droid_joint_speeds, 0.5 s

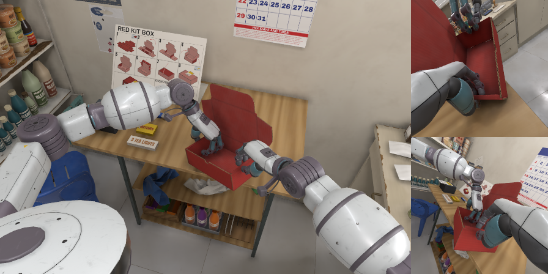R joints 133 75 -98 123 86 -32 14, 691 -215 953, 20 30 -93, 74 57 35, 7, tips 22 56 149, 30 81 154, 1 86 156. L joints 118 24 -82 75 106 -70 -46, 818 -43 846, -1 7 -100, 7 99 7, 5, tips 12 -47 149, 34 -63 145, 7 -81 152. Torso joints 300. Base. Camera 75 -253 1720, 67 18 -72, 28 -96 2

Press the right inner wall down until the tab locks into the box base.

[0.00, 0.00, 0.00, 0.00, 0.00, 0.00, 0.00, 1.00, 0.000, 0.000, 0.000, 0.000, 0.000, 0.000, 0.000, 0.000, 0.000, 0.00, 0.00, 0.00, 0.00, 0.00, 0.00, 0.00, 1.00, 0.000, 0.000, 0.000, 0.000, 0.000, 0.000, 0.000, 0.000, 0.000, 0.000, 0.000, 0.000, 0.000]
